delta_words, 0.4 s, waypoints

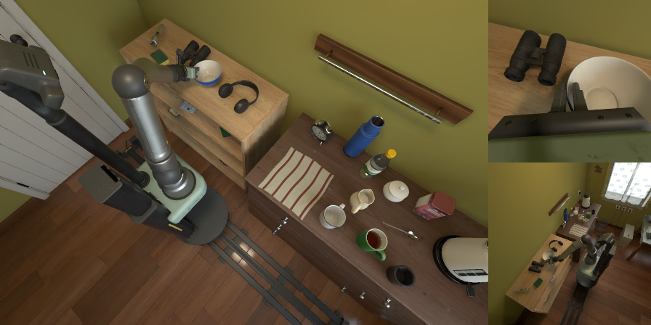R -268 881 907, 34 58 74, 93 -12 -34, 11. Base. Camera 1844, -2 92 40, 100 2 0

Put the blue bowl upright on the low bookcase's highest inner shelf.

R left 1 up 47 near 1 tipright 1 close 11 B500500500
